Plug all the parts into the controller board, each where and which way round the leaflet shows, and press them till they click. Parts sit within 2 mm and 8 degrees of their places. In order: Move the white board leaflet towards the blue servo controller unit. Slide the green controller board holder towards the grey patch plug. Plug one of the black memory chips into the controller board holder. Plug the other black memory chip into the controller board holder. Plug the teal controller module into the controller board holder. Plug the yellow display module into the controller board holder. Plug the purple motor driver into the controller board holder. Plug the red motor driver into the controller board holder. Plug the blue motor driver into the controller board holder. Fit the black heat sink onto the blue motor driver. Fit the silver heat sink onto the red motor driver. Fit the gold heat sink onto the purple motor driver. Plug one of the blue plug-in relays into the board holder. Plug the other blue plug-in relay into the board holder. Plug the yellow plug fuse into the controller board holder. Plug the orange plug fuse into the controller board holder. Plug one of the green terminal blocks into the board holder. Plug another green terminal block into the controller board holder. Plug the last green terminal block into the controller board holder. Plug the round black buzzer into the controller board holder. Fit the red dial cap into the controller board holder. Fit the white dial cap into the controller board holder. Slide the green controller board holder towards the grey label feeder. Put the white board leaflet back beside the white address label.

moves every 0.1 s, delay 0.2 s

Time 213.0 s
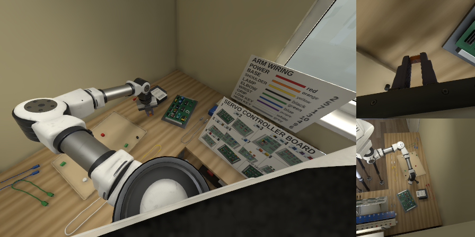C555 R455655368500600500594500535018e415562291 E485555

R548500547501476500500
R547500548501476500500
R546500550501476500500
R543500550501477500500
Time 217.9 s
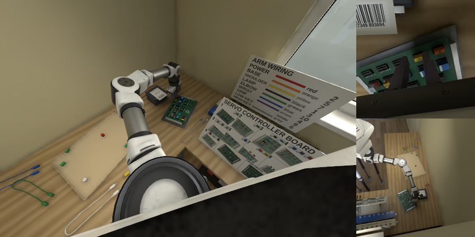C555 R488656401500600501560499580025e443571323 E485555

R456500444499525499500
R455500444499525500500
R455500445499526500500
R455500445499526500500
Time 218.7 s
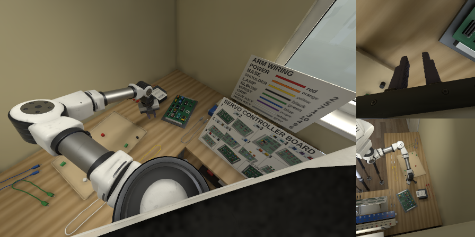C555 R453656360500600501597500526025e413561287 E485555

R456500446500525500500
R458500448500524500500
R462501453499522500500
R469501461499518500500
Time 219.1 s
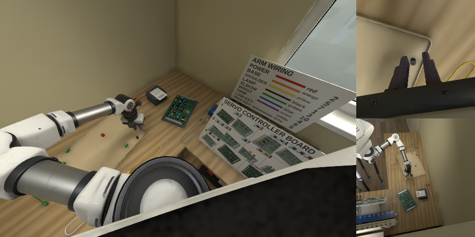C555 R433656335500600501599500486025e405556255 E485555

R476503472500513500500
R484507482500509500500
R492511490500505500500
R497514496
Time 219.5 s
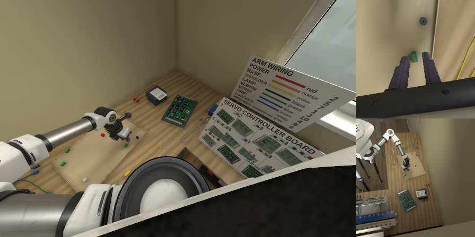C555 R421657320500600501593501464025e405555241 E485555

R499514499
R500511500
R500507500
hold
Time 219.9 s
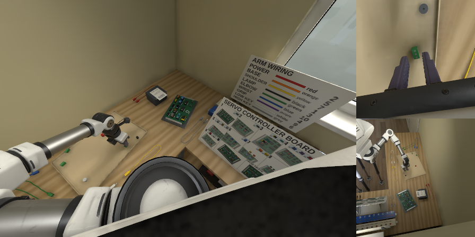C555 R419663318500600501592501461025e404558242 E485555

hold
hold
R501506500
R501511500499499500500
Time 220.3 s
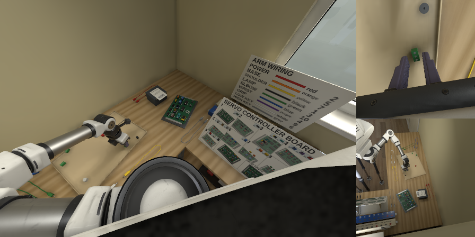C555 R419664318500600501592501461025e404558242 E485555

R501512500
R500508501
R500504500
hold
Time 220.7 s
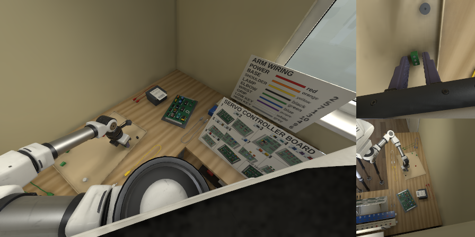C555 R420667318500600500593500462025e404560243 E485555

hold
R500500500500500500475
hold
hold
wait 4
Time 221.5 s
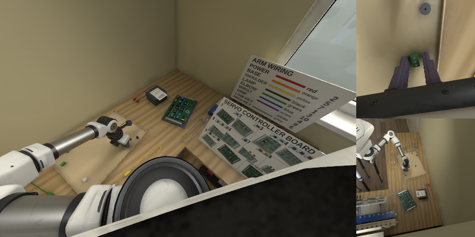C555 R420668318500600500593500462022e404561244 E485555

hold
hold
R500497500
R500494500
R500491500e501496497
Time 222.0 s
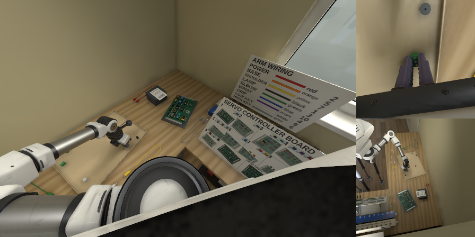C555 R420668318500600500593500462011e404561243 E485555

R500489500e501496495
R500489500
R500492500
R500496500
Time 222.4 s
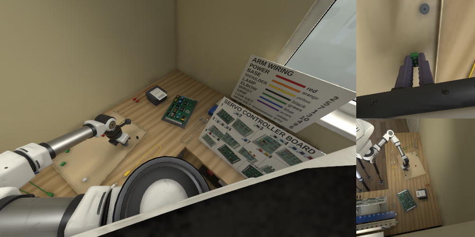C555 R420664318500600500593500462011e404559242 E485555

hold
hold
R504495504
R509490509
R518485517
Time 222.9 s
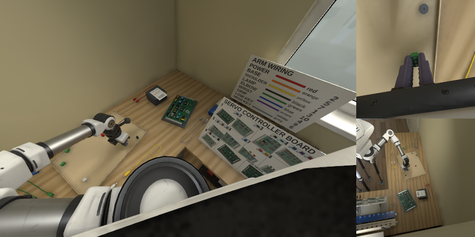C555 R420662318500600500593500462011e404558242 E485555

R526484525500501500500
R536486535
R543491542500501500500
R549496547
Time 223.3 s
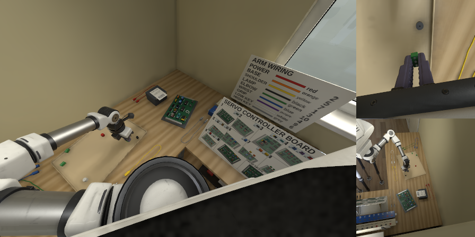C555 R426657325500600500592500462011e405556248 E485555

R550499548500501500500
R551500549501502500500
R551500549
R551500548
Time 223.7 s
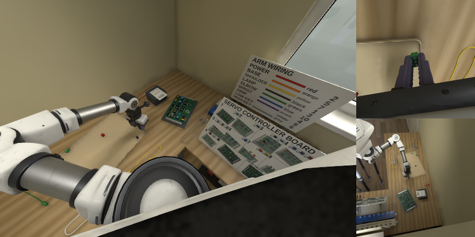C555 R448655345500600500592500460011e409559277 E485555

R550500547500501500500
R544500543
R538501537501501500500
R528501527
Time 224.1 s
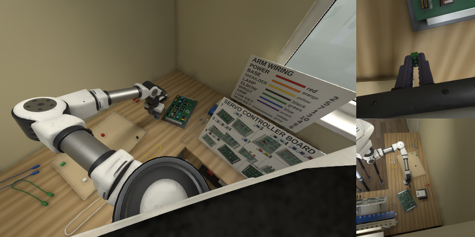C555 R469655365500600500591500459011e420563299 E485555

R520503519
R511506510
R504508504
R500508501
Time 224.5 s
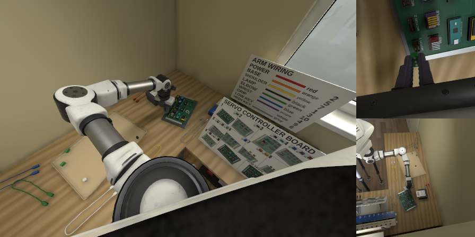C555 R480656375500600500591500458011e427566309 E485555

R500506500
R500504500
hold
R500500500
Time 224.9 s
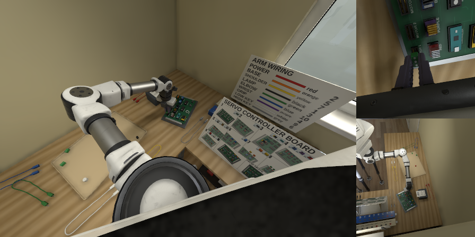C555 R480659375500600501591500458011e427567309 E485555

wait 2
R500502500
R500504500500501499500
R500505500
R500505500
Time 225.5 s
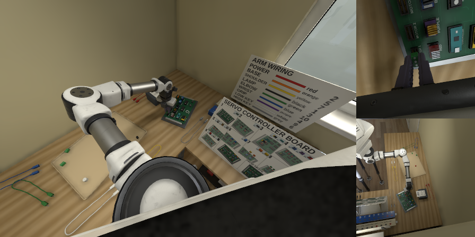C555 R480659375500600501591500458011e427568309 E485555

R500505500
R500505500
R500505500
R500505500
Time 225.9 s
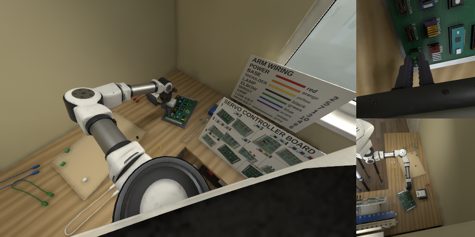C555 R480661375501600501590500457011e427569309 E485555

R500506500
R500507500
hold
hold
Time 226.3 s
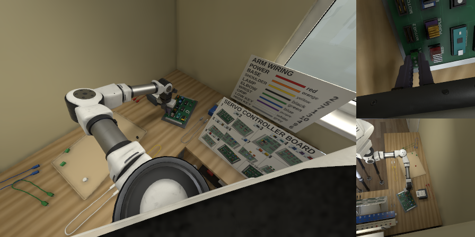C555 R480662376501600501591500457011e428570310 E485555

R500503500
R500499500
hold
R500498500500500500500
hold
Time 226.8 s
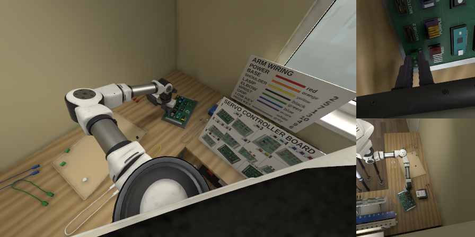C555 R480662375501600500591500457011e427570309 E485555

hold
R500498500500500500514
R500498500500500500507
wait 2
R500498500
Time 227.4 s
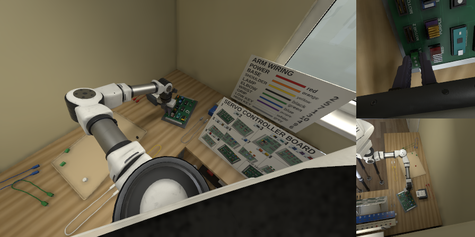C555 R480662375500600500591500458025e428569309 E485555

R500494500
R496490498
R489487493
R479488487500500500506
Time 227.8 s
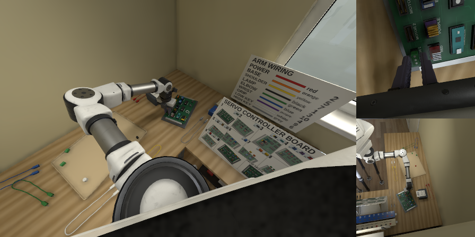C555 R480660375501600500590500457018e427569309 E485555

R468493480
R455498473500501500500
R445500467
R440500464500501500500
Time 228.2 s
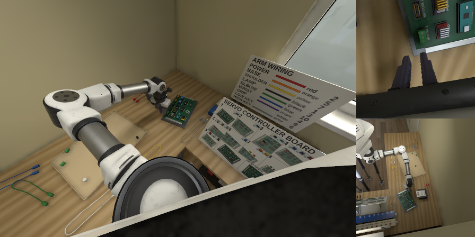C555 R470656369500600501590500457020e422565302 E485555

R438500462500501500500
R437500462
R437501462499502500500
R437500462
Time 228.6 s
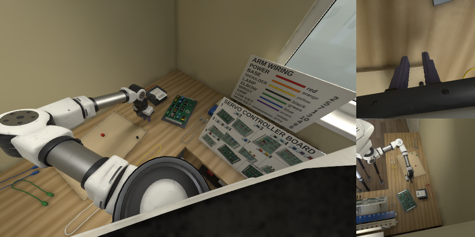C555 R442656353500600501590500456024e409561276 E485555

R437500462
R437500462500501500500e493501450
R436501462
R437501462500501500500
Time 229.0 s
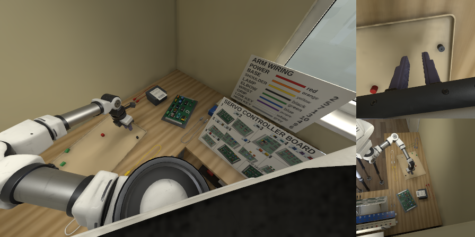C555 R416656337500600501589500454024e404560255 E485555

R436500462500501500500
R437500462
R436500462500501501500
R437501463500502501500
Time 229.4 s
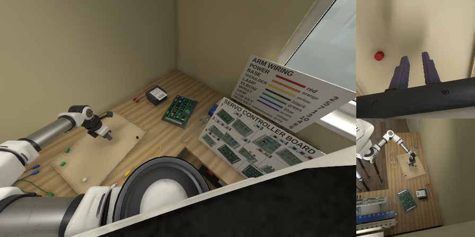C555 R393656323501600501588500453024e404561243 E485555

R437501463
R437500463
R437500463499501501500
R442500465
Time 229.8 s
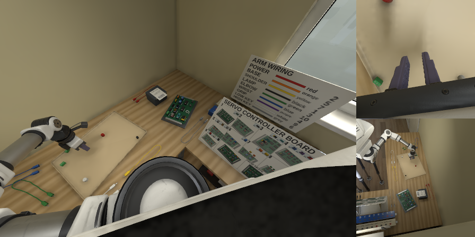C555 R367657308500600501587500451024e405564233 E485555

R451500471500501500500
R462502478500501500500
R474506486
R485510492
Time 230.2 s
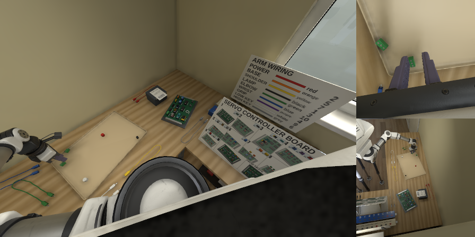C555 R344657294501600501587500450024e404570232 E485555

R494513497
R499514500
R500512501
R500508500
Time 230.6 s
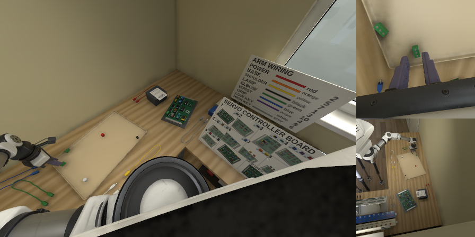C555 R340662292500600500586500450024e404574234 E485555

hold
hold
hold
R501505500500499501500
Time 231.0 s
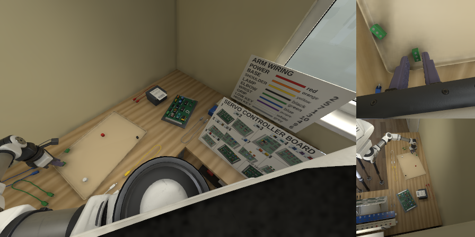C555 R340664292500600500586500450024e404576234 E485555

R502510499501497501500
R502511499
R500508500500499500500
hold
R500502500
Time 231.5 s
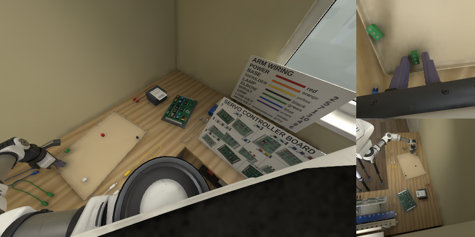C555 R340667291499600501588501452024e404577233 E485555

hold
R500500500500500500476
hold
hold
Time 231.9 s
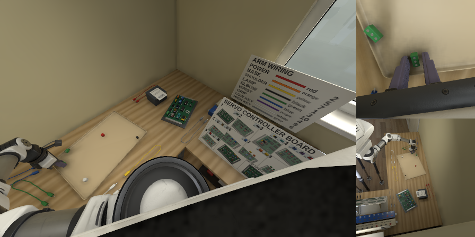C555 R340668291499600501588501452024e404578234 E485555

hold
hold
hold
hold
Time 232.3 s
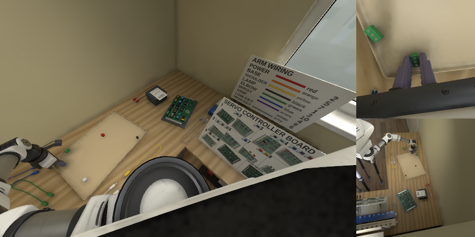C555 R340668292499600501588501452011e404578234 E485555

hold
R500499499
R500496499
R500493500
R500490501
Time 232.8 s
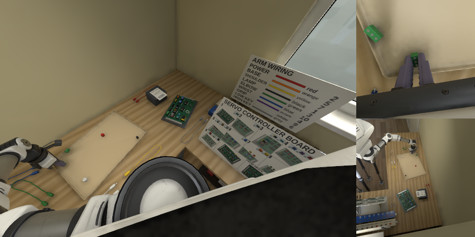C555 R340667291499600501588501452011e404577234 E485555

R500490500
R500491500
R500494500
hold
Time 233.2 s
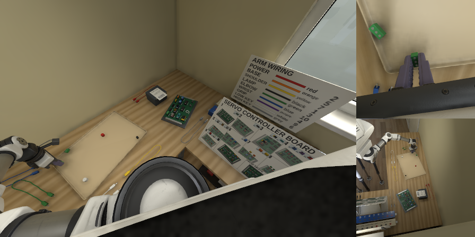C555 R340664291499600501588501452011e404575233 E485555

hold
hold
R505495503
R511490507
R521485513
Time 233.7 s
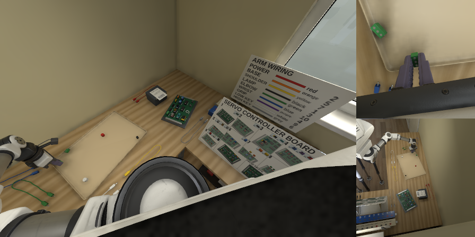C555 R340663291499600501588501452011e404575233 E485555

R531484520500499500500
R542486528
R552491533
R558496537500499499500
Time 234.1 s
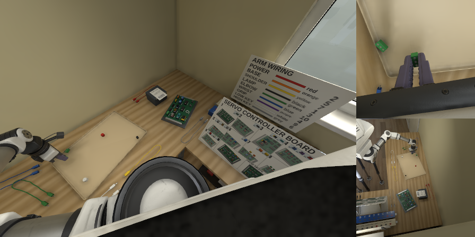C555 R352656300498600501588502453011e405567231 E485555

R560498539
R560500539
R560500538
R560500539500499499500
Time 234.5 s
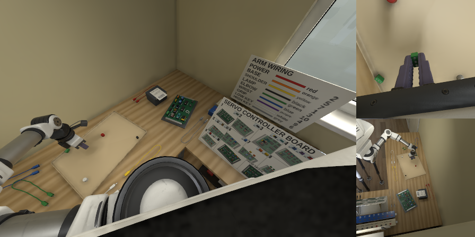C555 R373655313499600501589501453011e405562234 E485555

R560500539
R560500539
R560500539
R559500539500499500500
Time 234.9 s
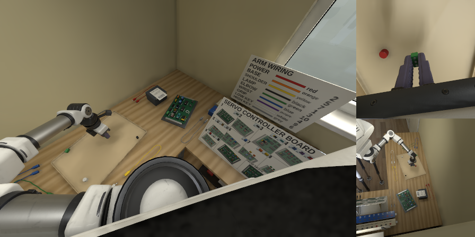C555 R398655329499600500589501454011e404559244 E485555

R559500539
R559500539
R560500539500499499500
R560500539
